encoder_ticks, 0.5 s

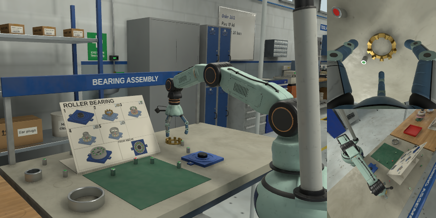R joints 31 60 43 4 72 61, 580 -357 941, 0 0 -100, -5 -100 0, 115, tips 0 -66 147, 56 33 147, -57 33 147. Torso joints 294. Base. Camera -72 1038 1327, 45 -88 -17, -89 -46 1
2404,2729,2532,2092,2866,2739,115,0,-66,147,56,33,147,-57,33,147,294,0,0,2048

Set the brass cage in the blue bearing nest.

2404,2745,2530,2091,2856,2743,103,0,-56,147,50,29,147,-49,28,147,294,0,0,2048
